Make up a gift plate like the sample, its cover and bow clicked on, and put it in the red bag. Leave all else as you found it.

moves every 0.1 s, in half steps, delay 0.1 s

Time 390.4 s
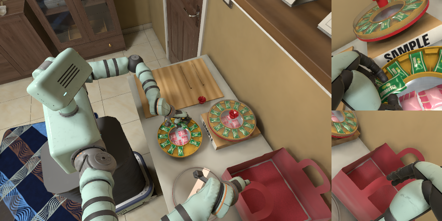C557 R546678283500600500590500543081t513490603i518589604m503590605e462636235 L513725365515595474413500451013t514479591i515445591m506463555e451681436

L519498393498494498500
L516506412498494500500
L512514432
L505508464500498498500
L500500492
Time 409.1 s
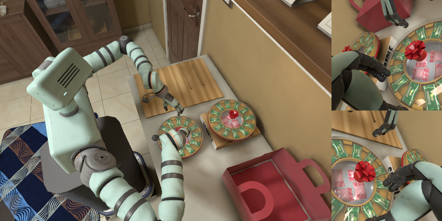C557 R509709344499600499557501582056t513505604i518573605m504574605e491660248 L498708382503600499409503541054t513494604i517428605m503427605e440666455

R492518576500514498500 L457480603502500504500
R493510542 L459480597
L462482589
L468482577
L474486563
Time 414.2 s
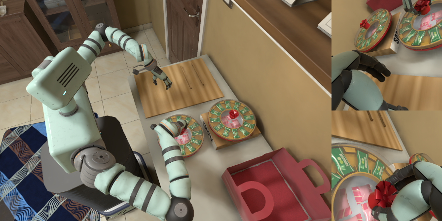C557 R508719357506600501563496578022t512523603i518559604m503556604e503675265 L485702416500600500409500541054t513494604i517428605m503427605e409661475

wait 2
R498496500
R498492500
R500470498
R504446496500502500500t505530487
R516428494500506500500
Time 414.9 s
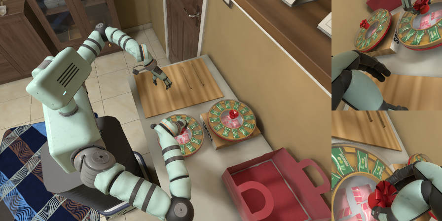C557 R508717357506600501563496578022t512523603i518559604m503556604e503674265 L485702416500600500409500541054t513494604i517428605m503427605e409661475

R528418489500512500500
R534418485500524500500
R540424483500534500500
R549436479500538500500
R557450476500540500500
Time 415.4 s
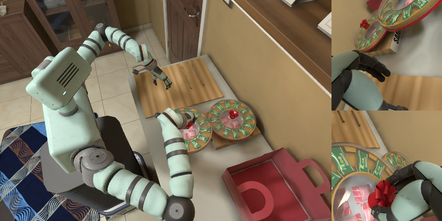C557 R517697354506600500576496565022t512523603i518559604m503556604e502660264 L485702416500600500409500541054t513494604i517428605m503427605e409661475

R565466474500542498500
R571480470500540498500
R575488468500540498500
R575494468500540498500
R575498470500540498500
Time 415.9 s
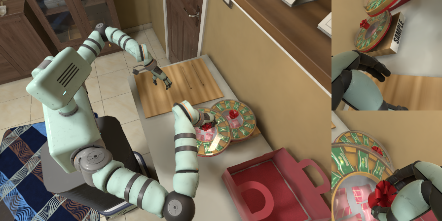C557 R536689347505600498595496531022t513523603i518559604m503556604e502655266 L485702416500600500409500541054t513494604i517428605m503427605e409661475

R575496470500540498500
R575496470498540498500
R575498470498540498500
R575498470500540498500
R573498468500540498500
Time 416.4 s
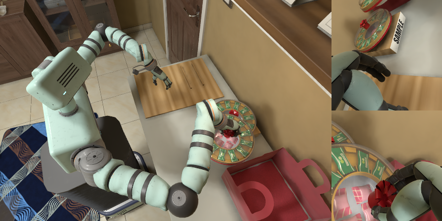C557 R558689338503600496600496493022t513523603i518559604m503557604e505655272 L485702416500600500409500541054t513494604i517428605m503427605e409661475

R571496464500540498500
R569496460498540498500
R565498450498540498500
R558496442500538496500
R554496433498530496500
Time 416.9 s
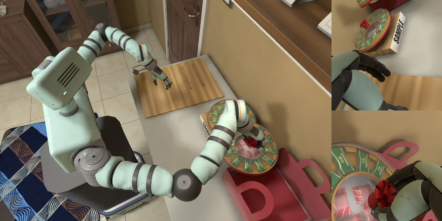C557 R578689327501600495590497456022t513523603i518559604m503557604e508656282 L485702416500600500409500541054t513494604i517428605m503427605e409661475

R550498425498522498500
R548498415500512498500
R546498409
R540496409498500498500
R532496411
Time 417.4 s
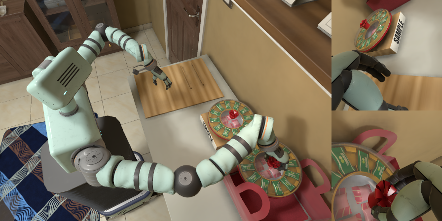C557 R591689308501600495580496440022t513523603i518559604m503556604e509657284 L485702416500600500409500541054t513494604i517428605m503427605e409661475

R522498423
R514498442
R507496468
hold
R496494500
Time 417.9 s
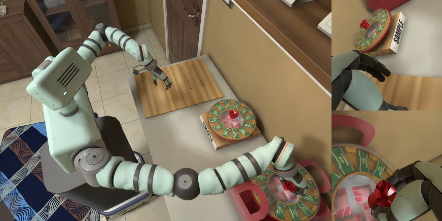C557 R600689288501600495580496440022t513523603i518559604m503557604e508657282 L485702416500600500409500541054t513494604i517428605m503427605e409661475

hold
hold
R490518500
R488544502
R490556502
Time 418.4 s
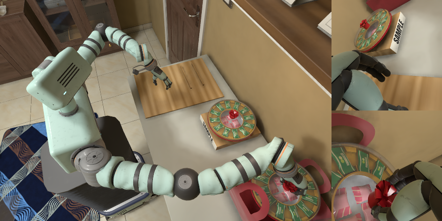C557 R599691288502600494580495441022t513523603i518559604m503556604e508659281 L485702416500600500409500541054t513494604i517428605m503427605e409661475

R492558500
R494560500e504524500
R496560502498500500500e500524506
R496556502e500528510
R494550500e502526508
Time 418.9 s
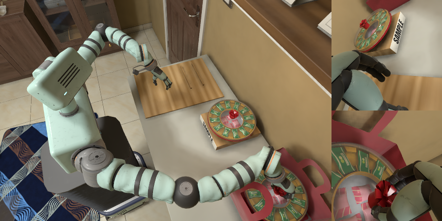C557 R599710288501600493580495441022t513523603i518559604m503556604e508666278 L485702416500600500409500541054t513494604i517428605m503427605e409661475

R494542500500500498500t504529488i498477493m501491497
R496532500
R496520500
R494512502
hold
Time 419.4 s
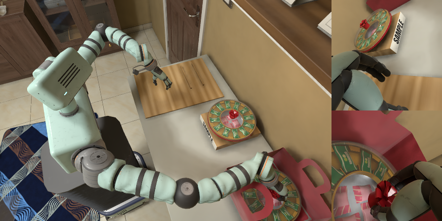C557 R599722288502600493580494441022t514523603i516560605m504556604e508672278 L485702416500600500409500541054t513494604i517428605m503427605e409661475

R496498500t501522492i501482495m500494497
Rt500508498i501494499m500498499
Rt500499500i500501500m500501500
Rt500499500
R496498500t500498500i499501500m500502500
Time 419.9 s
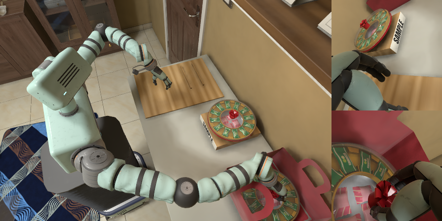C557 R599723288502600493580494441025t514522603i517561605m503557603e508672279 L485702416500600500409500541054t513494604i517428605m503427605e409661475

Ri499501500m500502500
R496496500502500500500
R496492498508500502500
R496488498512500504500t500496500i500503500m500503500
R496490498510500502500t500489501i501511500m500510501
